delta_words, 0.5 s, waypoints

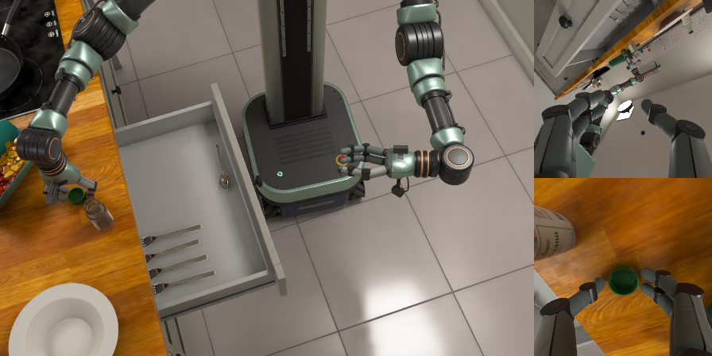R -542 1333 656, 0 100 1, -100 0 5, 49, tips 0 -34 145, 12 33 147, -12 32 147. L 108 1207 654, -99 7 9, -12 -57 -81, 50, tips 0 34 146, 12 -33 147, -12 -33 147. Camera 2265, -5 89 46, 100 6 0

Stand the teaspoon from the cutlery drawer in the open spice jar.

R right 23 up 29 away 8 tipaway 2 cw 3 open 1t500499500i500501500m500501500 L right 0 open 1t500500500i500500500m500500500
